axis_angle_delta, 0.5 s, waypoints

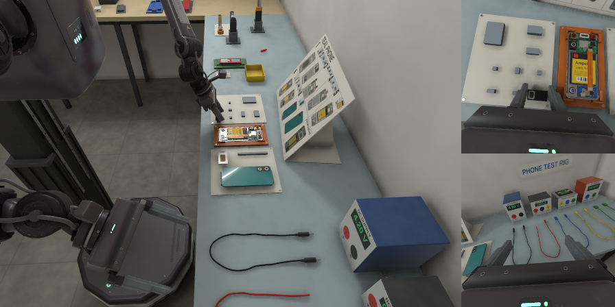R 322 -384 222, 88 -15 -46, -20 -98 -7, 110. L 418 248 25, 46 0 -89, 1 -100 0, 42. Base. Camera 412 -585 681, 4 69 -73, 100 -5 0

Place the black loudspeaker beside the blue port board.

right position: 0.0 0.0 0.0; rotation: -0.36 -0.93 0.01 0.1
left position: 0.1 -0.8 1.6; rotation: -0.49 -0.87 -0.04 0.1; gripper: 3.9
base: 0.0 0.0 0.0
